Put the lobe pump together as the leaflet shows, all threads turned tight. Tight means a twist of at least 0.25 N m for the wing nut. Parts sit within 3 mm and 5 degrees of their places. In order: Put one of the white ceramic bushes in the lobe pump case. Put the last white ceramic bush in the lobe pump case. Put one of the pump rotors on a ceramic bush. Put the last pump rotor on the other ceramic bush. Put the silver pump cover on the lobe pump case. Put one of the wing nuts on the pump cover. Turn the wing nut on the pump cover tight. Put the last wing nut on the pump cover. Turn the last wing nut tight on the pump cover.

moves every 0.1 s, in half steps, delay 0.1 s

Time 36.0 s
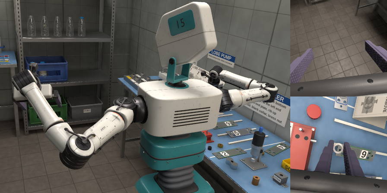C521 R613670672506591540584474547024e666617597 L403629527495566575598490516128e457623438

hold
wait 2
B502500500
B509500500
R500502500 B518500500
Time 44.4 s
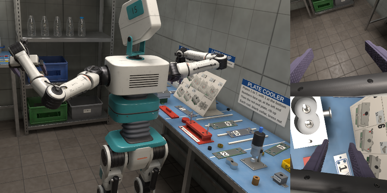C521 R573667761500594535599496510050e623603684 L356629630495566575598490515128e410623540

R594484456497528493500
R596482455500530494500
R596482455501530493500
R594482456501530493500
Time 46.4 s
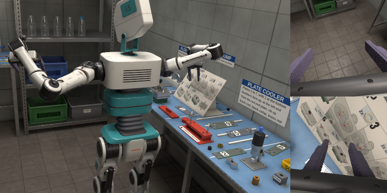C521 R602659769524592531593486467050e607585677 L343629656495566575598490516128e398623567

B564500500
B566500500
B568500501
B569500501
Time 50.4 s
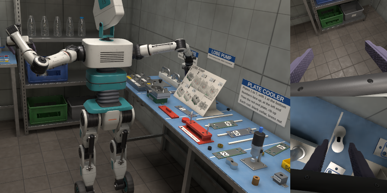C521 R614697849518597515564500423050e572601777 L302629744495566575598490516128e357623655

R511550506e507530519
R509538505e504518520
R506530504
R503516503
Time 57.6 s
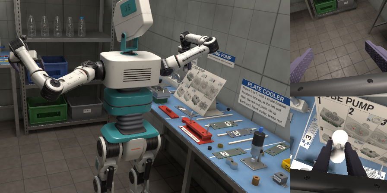C521 R587646781523593528558510419031e606579697 L346629651494566575598490517128e402623562

R403552485491512504500
R402552488491512504500
R402550488491510506500
R404548487491510506500
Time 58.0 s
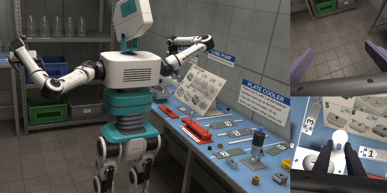C521 R565658778523595519551505414031e601580714 L346629651494566574598490517128e402623562

R408550485491512504500
R420552489493510503500
R434554492494508502500
R459554495497504503500
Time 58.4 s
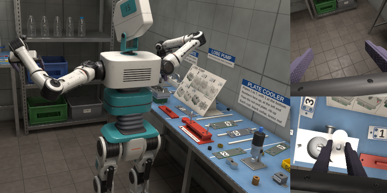C521 R549668775523597512545501410031e591577726 L346629651494566574598490517128e402623562

R482552499499502503500
R496542500
R498530501
R498514501
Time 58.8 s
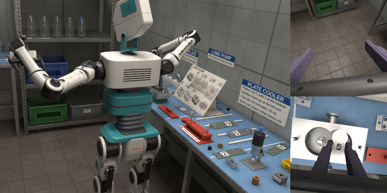C521 R543681774521597510542500409031e585578735 L346629651494566575598490517128e402623562

hold
hold
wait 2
R502502499
R502508499
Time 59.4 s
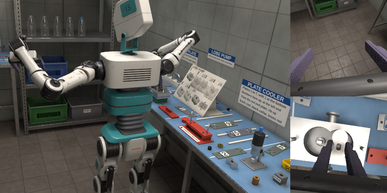C521 R543682774522597510542500409031e584578735 L346629651494566575598490517128e402623562

R502510499
R500508500
R500506500
R500506500
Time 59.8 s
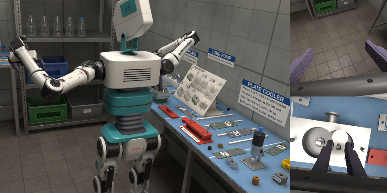C521 R543684774521597510542500409031e584579736 L346629651494566575598490517128e402623562

R500504500
hold
hold
R500506500
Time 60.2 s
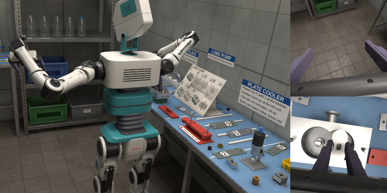C521 R543685774521597510542500409031e584579736 L346629651494566575598490517128e402623562

R500514500
R500516500
R500514500
R499510498
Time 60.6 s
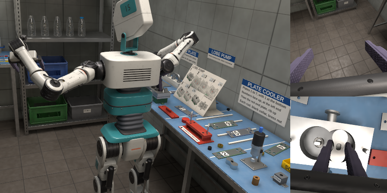C521 R543689774522597510542500409031e583580738 L346629651494566575598490517128e402623562

R500508500498500501511
R500504500
hold
hold
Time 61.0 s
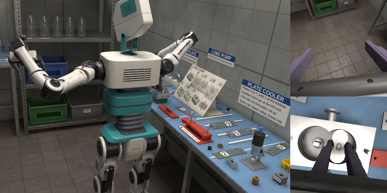C521 R543690774521597509542499409042e582581739 L346629650494566575598490517128e402623562

hold
hold
R501478497
R500452500
R496428501501498502500
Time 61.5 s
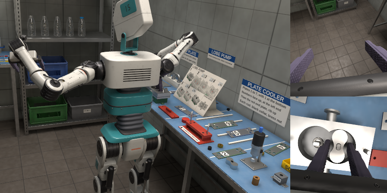C521 R543687774521597509542499409042e584579736 L346629651494566575598490517128e402623562

R491418499501494502500
R471444499501482504500
R450478499503470507500
R441500498504466509500
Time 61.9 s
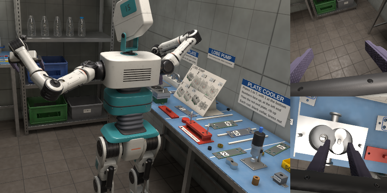C521 R539673774517598512551502414042e586576732 L346629650494566575598490517128e402623562

R440510496504464509508
R438512497506464509500
R438512497506466509500
R438512497506466509500
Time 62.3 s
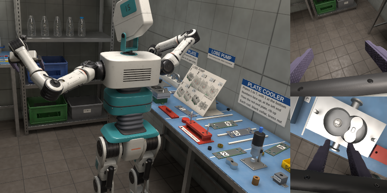C521 R525675773507598519572508431042e582576735 L346629650494566575598490517128e402623562

R438512497507464508500
R440512496509464507500
R440510496511464506500
R439510499512466508500
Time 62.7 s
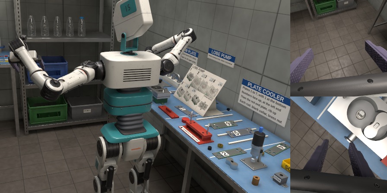C521 R512678772496597526587516454050e577575739 L346629650494566575598490517128e402623562

R438512497511466506500e479508522
R438510497513466506500e483522526
R443510497512468504500e484522526
R467506498508480503500
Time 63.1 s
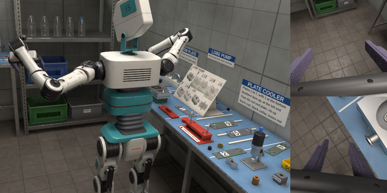C521 R500680772486594531595522476050e573577742 L346629650494566575598490517128e402623562

hold
R500498500
hold
hold
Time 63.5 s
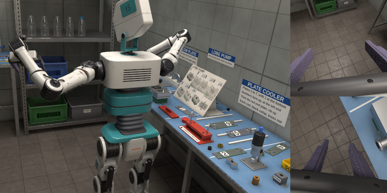C521 R496680771482593533596524486050e571579744 L346629650494566575598490517128e402623562

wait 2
R499502503
hold
R500500500
hold
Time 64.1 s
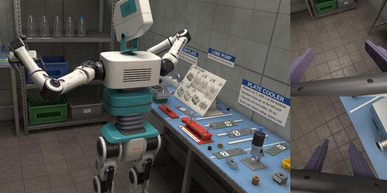C521 R495681772482593533596524485050e571579744 L346629650494566575598490517128e402623562

hold
B499500500
B496500500
B491500500
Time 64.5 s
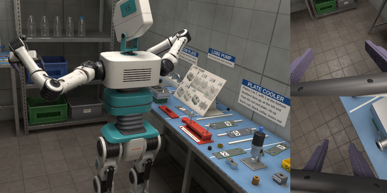C521 R496681771482593533596524485050e572579744 L346629650494566575598490517128e402623561

B485500500
B480500500
B476500500
B471500501
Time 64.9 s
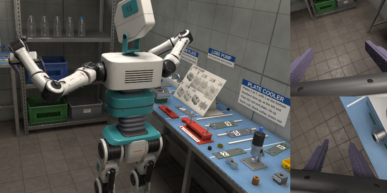C521 R499681765482593533596524485050e574579739 L349629644494566575598490517128e404623556

B466500501
B462500500
B458500500
B454500500
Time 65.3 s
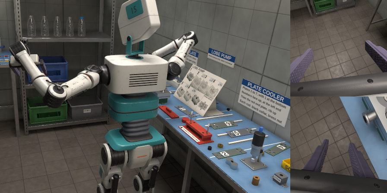C521 R506681749482593533596524486050e582579722 L357629627494566575598490517128e413623539

B450500501
B447500501
B443500501
B440500500
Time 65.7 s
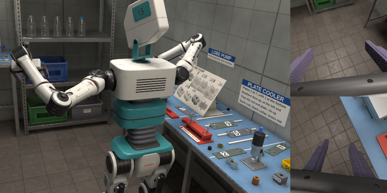C521 R516681728482593533596524486050e592579701 L367629606494566574598490517128e423623518

B437500500
B435500501
B433500501
B431500501
